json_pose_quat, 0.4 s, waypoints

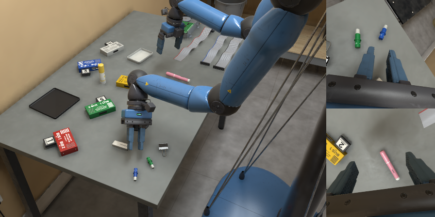R 601 -209 134, 15 6 -99, -37 -92 -11, 94. L 445 314 60, -29 60 -74, 68 68 28, 27. Base. Camera -8 948 873, 37 -67 -64, -87 -49 1
{"right": {"position": [0.601, -0.209, 0.134], "rotation": [0.043, -0.978, 0.191, -0.067], "gripper": 0.094}, "left": {"position": [0.445, 0.314, 0.060], "rotation": [0.254, -0.313, -0.880, -0.251], "gripper": 0.027}, "base": [0.000, 0.000, 0.000]}

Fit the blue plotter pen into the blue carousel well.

{"left": {"position": [0.438, 0.331, 0.051], "rotation": [0.385, -0.457, -0.769, -0.227]}}
